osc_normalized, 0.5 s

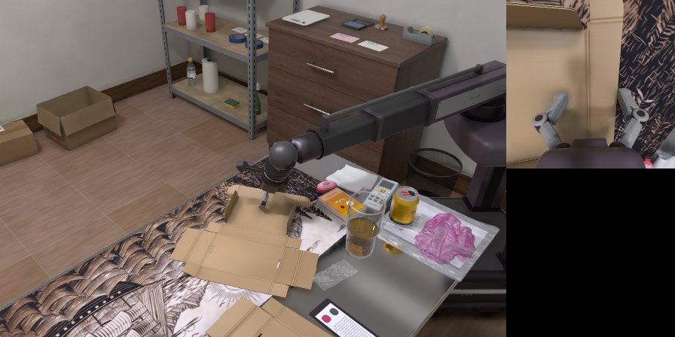R 806 383 14, 24 -28 -93, -23 -95 22, 65. Camera 838 1414 844, 0 -82 -58, -100 0 0

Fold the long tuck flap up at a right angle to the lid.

[-0.013, -0.050, -0.037, 0.278, -0.034, -0.003, -0.99]
